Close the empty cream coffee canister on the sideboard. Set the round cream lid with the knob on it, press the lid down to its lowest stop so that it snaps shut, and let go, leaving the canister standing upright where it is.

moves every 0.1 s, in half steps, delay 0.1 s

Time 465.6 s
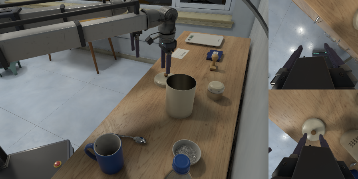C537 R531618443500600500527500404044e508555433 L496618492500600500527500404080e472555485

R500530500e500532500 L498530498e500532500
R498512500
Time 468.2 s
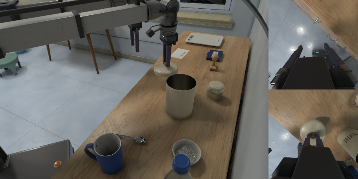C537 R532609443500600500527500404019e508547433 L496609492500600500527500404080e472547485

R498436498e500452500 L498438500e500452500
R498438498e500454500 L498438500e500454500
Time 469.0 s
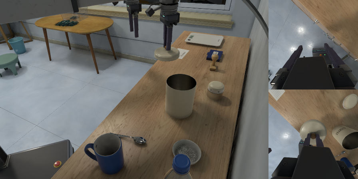C537 R532589443500600500527500404019e508527433 L496589492500600500527500404080e472527485

hold
hold
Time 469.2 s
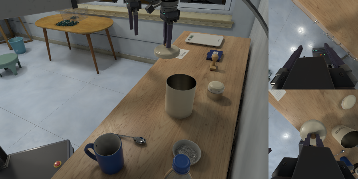C537 R531587443500600500527500404019e508524433 L496587492500600500527500404080e472524485

hold
hold
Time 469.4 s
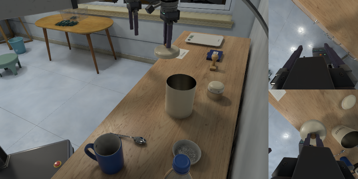C537 R532587443500600500527500404019e508524433 L496587492500600500527500404080e472524485

R501496478
R504496454
R508496428
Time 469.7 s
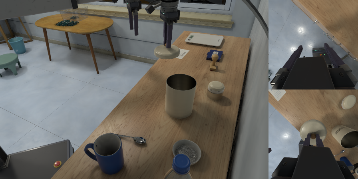C537 R532587442500600500527500404019e508524432 L496587492500600500527500404080e472524485

R509496418
R510496404
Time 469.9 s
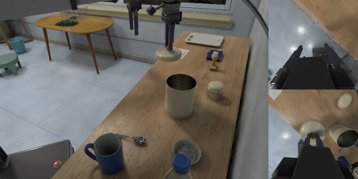C537 R533587435500600500527500404019e509524426 L496587492500600500527500404080e472524485

R511496398
R511496396
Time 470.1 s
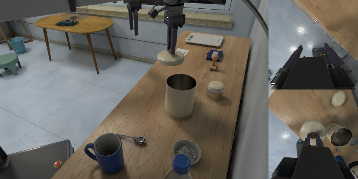C537 R534587426500600500527500404019e510524418 L496587492500600500527500404080e472524485

R511496396
R510496402
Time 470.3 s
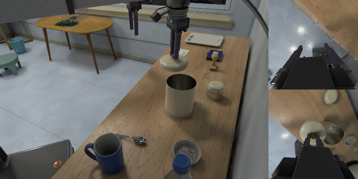C537 R535587415500600500527500404019e511524408 L496587492500600500527500404080e472524485

R509496408
R507496426
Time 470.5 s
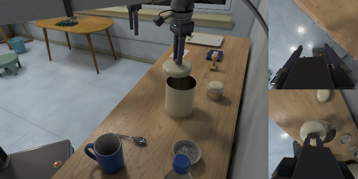C537 R536587405500600500527500404019e512524399 L496587492500600500527500404080e472524485

R506496440
R504496466
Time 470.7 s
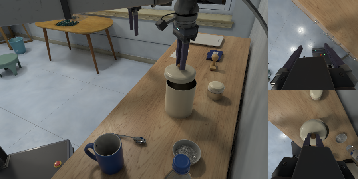C537 R537587397500600500527500404019e512524392 L496587492500600500527500404080e472524485

R501496488
hold
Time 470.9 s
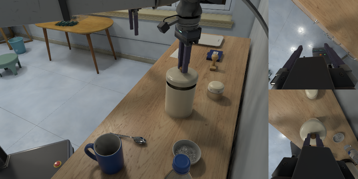C537 R538587393500600500527500404019e513524388 L496587492500600500527500404080e472524485

hold
hold
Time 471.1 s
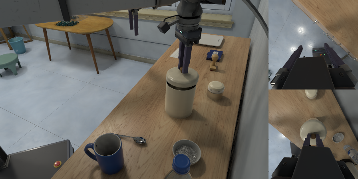C537 R538587392500600500527500404019e513524388 L496587492500600500527500404080e472524485

R498498500 L498498500
L498500500
R498500500
R498502500 L498502500
R498504500 L498504500
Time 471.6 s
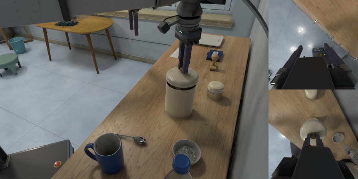C537 R538588392500600500527500404019e513525388 L496587492500600500527500404080e472525485

R498504500 L498506500
R498506500 L498506500
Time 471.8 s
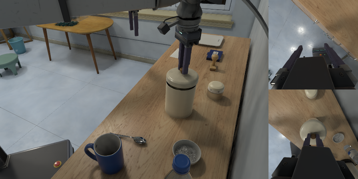C537 R538588392500600500527500404019e513525388 L496588492500600500527500404080e472525485

R498506500 L498506500
R498506500 L498506500
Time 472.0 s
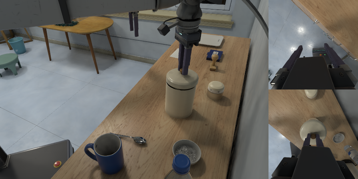C537 R538589392500600500527500404019e513526388 L496589492500600500527500404080e472526485

R498506500 L498508500
R498508500 L498508500
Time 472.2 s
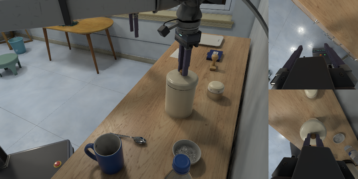C537 R538590392500600500527500404019e513527388 L496590492500600500527500404080e472527485

R498508500 L498508500
R498506500 L498508500
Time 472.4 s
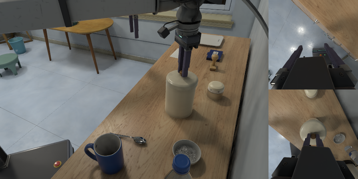C537 R538591392500600500527500404019e513528388 L496591492500600500527500404080e472528485

R498506500 L498508500
R496506501 L498506502
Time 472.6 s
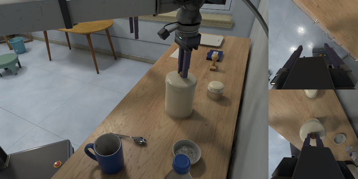C537 R538592392500600500527500404019e513529388 L496592492500600500527500404080e472529485

R496504499 L498506502
R498504500 L498504500
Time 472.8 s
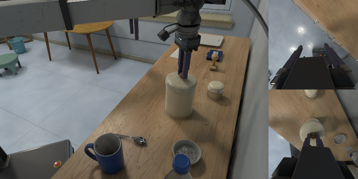C537 R538593392500600500527500404019e513530388 L496593492500600500527500404080e472530485

R498502500 L498504500
R498502500
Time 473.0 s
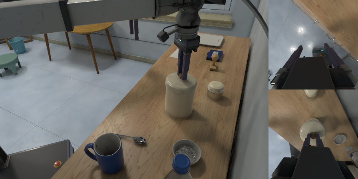C537 R538594392500600500527500404019e513531388 L496594492500600500527500404080e472531485

L500502500
R500500500
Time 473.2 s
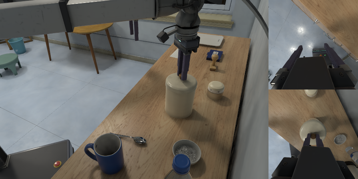C537 R537594392500600500527500404019e513532389 L496594492500600500527500404080e472532485

hold
hold
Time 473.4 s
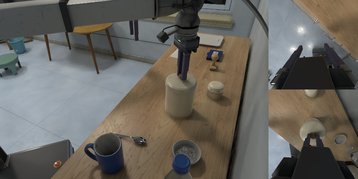C537 R537594392500600500527500404019e513532389 L496594492500600500527500404080e472532485

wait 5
R500500500500500500525
hold
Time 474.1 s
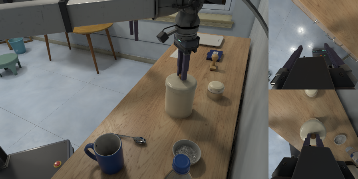C537 R537594392500600500527500404019e513532389 L496594492500600500527500404080e472532485

hold
hold
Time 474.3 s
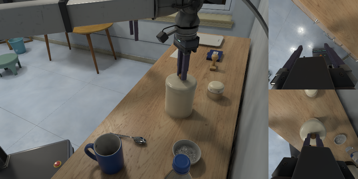C537 R537594393500600499527499404019e513532389 L496594492500600500527500404080e472532485

hold
L498496500
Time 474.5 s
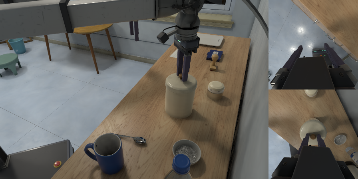C537 R538595393500600499527499404033e512532389 L496595492500600500527500404080e472532485

hold
hold
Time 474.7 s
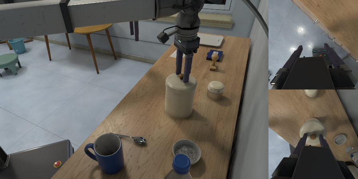C537 R538595393500600499527500404044e513532389 L496595492500600500527500404080e472532485

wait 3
R498496500
R498488500e500492500 L498488500e500492500
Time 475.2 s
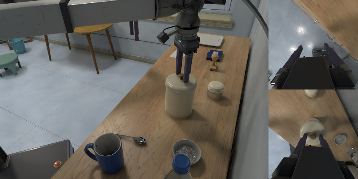C537 R538595393500600500527500404044e513532389 L496595492500600500527500404080e472532485

R498474500e500476500 L498474500e500476500
R498456500e500462500 L498456500e500462500
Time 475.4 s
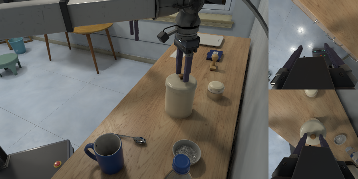C537 R538594393500600500527500404044e513531389 L496594492500600500527500404080e472531485

R498448500e500454500 L498448500e500454500
R498452500e500454500 L498452500e500454500
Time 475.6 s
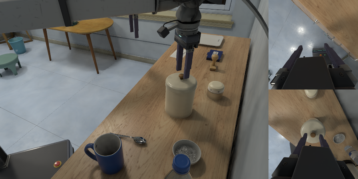C537 R538589393500600500527500404044e513528389 L496589492500600500527500404080e472528485

R498466500e500470500 L498466500e500470500
hold
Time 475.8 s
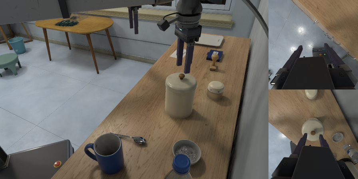C537 R538585392500600500527500404044e513523389 L496585492500600500527500404080e472523485

hold
hold
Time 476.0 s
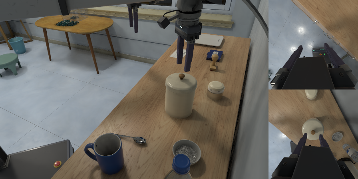C537 R538584392500600500527500404044e513521389 L496584492500600500527500404080e472521485

hold
hold
R465496519500500500536
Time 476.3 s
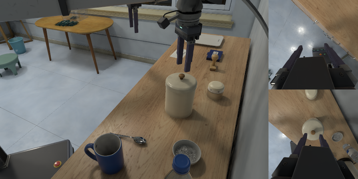C537 R538584392500600500527500404044e513521389 L496584492500600500527500404080e472521485

R430496537
R404496550
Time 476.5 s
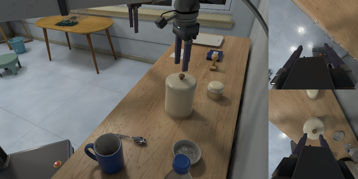C537 R534584395500600500527500404044e511521390 L496584492500600500527500404080e472521485

R404496550
R420498543
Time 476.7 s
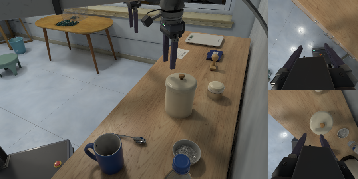C537 R524584400500600499527499404053e502521394 L496584492500600500527500404080e472521485

R442498530
R467498517
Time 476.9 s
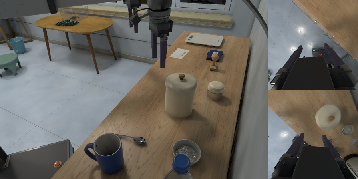C537 R517584404500600499527499404071e493521398 L496584492500600500527500404080e472521485

R484498507
R495498503
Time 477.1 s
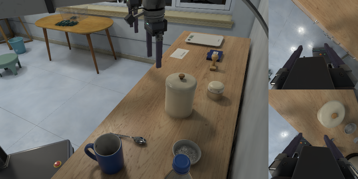C537 R514584406500600499527499404080e490521399 L496584492500600500527500404080e472521485

hold
hold
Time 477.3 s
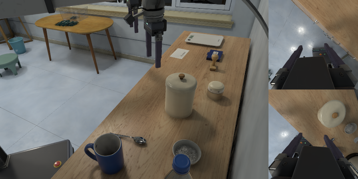C537 R514584406500600499527499404080e489521400 L496584492500600500527500404080e472521485

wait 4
R497498497
hold
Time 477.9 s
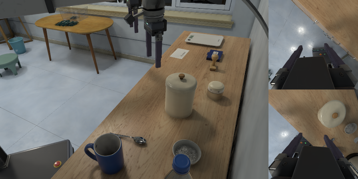C537 R514584406500600499527500404080e489521400 L496584492500600500527500404080e472521485

hold
hold
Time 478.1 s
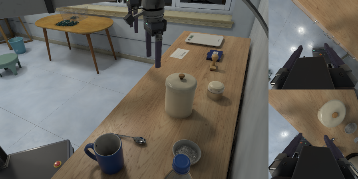C537 R514584406500600500527500404080e489521399 L496584492500600500527500404080e472521485

hold
hold
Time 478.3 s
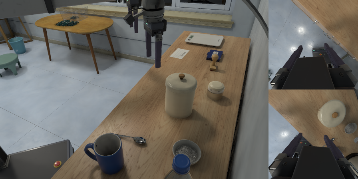C537 R514584406500600500527500404080e489521399 L496584492500600500527500404080e472521485

hold
hold
